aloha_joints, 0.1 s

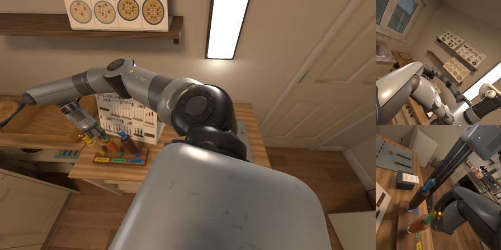R joints 71 42 -77 50 116 -103 -136, 583 -267 295, 0 1 -100, -92 40 1, 27, tips 17 25 124, 25 68 125, 6 68 125, -13 41 67. L joints 16 60 68 114 -38 102 -105, 169 295 835, -27 -93 -24, -96 28 -1, 96, tips 17 13 122, 29 -106 123, 6 -107 125, -18 -107 121. Torso joints 868. Base. Head -71 54. Camera 74 -68 833, 19 -56 -81, -95 -32 0
[0.279, 1.052, 1.185, 1.985, -0.666, 1.775, -1.831, 1.00, 0.017, 0.013, 0.122, 0.029, -0.106, 0.123, 0.006, -0.107, 0.125, -0.018, -0.107, 0.121, 1.244, 0.736, -1.337, 0.875, 2.025, -1.801, -2.368, 0.28, 0.017, 0.025, 0.124, 0.025, 0.068, 0.125, 0.006, 0.068, 0.125, -0.013, 0.041, 0.067, 0.868, 0.000, 0.000, 0.000, -1.246, 0.942]

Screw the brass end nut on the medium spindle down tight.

[0.279, 1.052, 1.185, 1.986, -0.666, 1.774, -1.831, 1.00, 0.017, 0.013, 0.122, 0.029, -0.106, 0.123, 0.006, -0.107, 0.125, -0.018, -0.107, 0.121, 1.239, 0.744, -1.330, 0.879, 2.034, -1.791, -2.341, 0.07, 0.017, 0.030, 0.124, 0.024, 0.062, 0.125, 0.006, 0.062, 0.125, -0.013, 0.041, 0.066, 0.868, 0.000, 0.000, 0.000, -1.245, 0.940]
